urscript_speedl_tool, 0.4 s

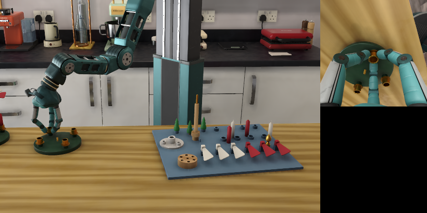R -397 559 1266, -1 100 1, 86 1 52, 16, tips 0 -17 152, 14 8 152, -14 8 152. Base. Camera 600, 0 35 94, 100 -1 0

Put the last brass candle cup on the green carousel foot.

speedl(in_tool([0.000, 0.000, -0.003, 0.00, 0.00, 0.00]), a=5)
rq_move(213)
set_thumb([0.000, -0.014, 0.002])
set_index([0.017, 0.007, 0.004])
set_middle([-0.017, 0.007, 0.003])
set_base([0.000, 0.000, 0.000])
